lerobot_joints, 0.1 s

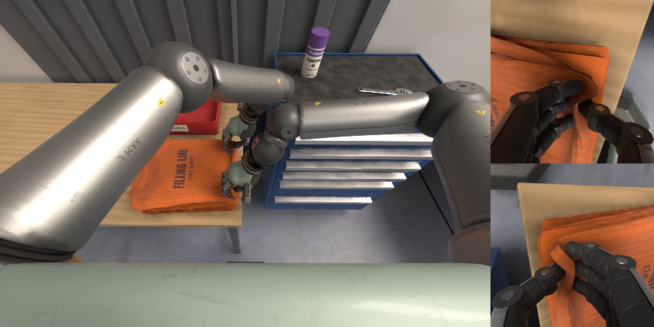R joints 82 26 -102 115 -53 -9 79, 404 46 891, -3 43 -90, -5 90 43, 5, tips 0 -15 145, 23 2 146, 0 7 147, -23 3 146. L joints 96 -20 -140 51 -77 29 -111, 583 55 888, -3 42 -91, 5 -90 -42, 5, tips 0 15 144, 23 2 144, 0 -8 148, -23 -1 146. Torso joints 767. Base. Head 0 57. Camera 125 -1 1480, 54 0 -84, 0 -100 0
{"right_j1.pos": 82.0, "right_j2.pos": 26.4, "right_j3.pos": -101.8, "right_j4.pos": 114.7, "right_j5.pos": -53.2, "right_j6.pos": -9.4, "right_j7.pos": 79.4, "right_grip.pos": 4, "right_thumb_x.pos": 0.0, "right_thumb_y.pos": -15.0, "right_thumb_z.pos": 144.5, "right_index_x.pos": 23.0, "right_index_y.pos": 1.9, "right_index_z.pos": 145.8, "right_middle_x.pos": 0.0, "right_middle_y.pos": 7.4, "right_middle_z.pos": 147.3, "right_ring_x.pos": -23.0, "right_ring_y.pos": 3.0, "right_ring_z.pos": 146.0, "left_j1.pos": 96.2, "left_j2.pos": -19.5, "left_j3.pos": -140.1, "left_j4.pos": 51.3, "left_j5.pos": -77.0, "left_j6.pos": 29.3, "left_j7.pos": -110.8, "left_grip.pos": 4, "left_thumb_x.pos": 0.0, "left_thumb_y.pos": 14.7, "left_thumb_z.pos": 143.7, "left_index_x.pos": 23.0, "left_index_y.pos": 1.7, "left_index_z.pos": 143.8, "left_middle_x.pos": 0.0, "left_middle_y.pos": -7.7, "left_middle_z.pos": 148.0, "left_ring_x.pos": -23.0, "left_ring_y.pos": -1.1, "left_ring_z.pos": 146.0, "t1.pos": 767.1, "forward.pos": 0.0, "left.pos": 0.0, "turn_left.pos": 0.0, "pan.pos": 0.0, "tilt.pos": 57.3}

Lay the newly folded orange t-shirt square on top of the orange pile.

{"right_j1.pos": 82.1, "right_j2.pos": 26.4, "right_j3.pos": -101.8, "right_j4.pos": 114.7, "right_j5.pos": -53.3, "right_j6.pos": -9.4, "right_j7.pos": 79.4, "right_grip.pos": 0, "right_thumb_x.pos": 0.0, "right_thumb_y.pos": -12.0, "right_thumb_z.pos": 141.5, "right_index_x.pos": 23.0, "right_index_y.pos": 8.9, "right_index_z.pos": 145.8, "right_middle_x.pos": 0.0, "right_middle_y.pos": 9.4, "right_middle_z.pos": 145.3, "right_ring_x.pos": -23.0, "right_ring_y.pos": 10.0, "right_ring_z.pos": 146.0, "left_j1.pos": 96.4, "left_j2.pos": -19.6, "left_j3.pos": -140.1, "left_j4.pos": 51.6, "left_j5.pos": -76.9, "left_j6.pos": 29.2, "left_j7.pos": -111.0, "left_grip.pos": 0, "left_thumb_x.pos": 0.0, "left_thumb_y.pos": 12.7, "left_thumb_z.pos": 141.7, "left_index_x.pos": 23.0, "left_index_y.pos": -10.3, "left_index_z.pos": 145.8, "left_middle_x.pos": 0.0, "left_middle_y.pos": -8.7, "left_middle_z.pos": 146.0, "left_ring_x.pos": -23.0, "left_ring_y.pos": -8.1, "left_ring_z.pos": 146.0, "t1.pos": 767.0, "forward.pos": 0.0, "left.pos": 0.0, "turn_left.pos": 0.0, "pan.pos": 0.0, "tilt.pos": 57.3}
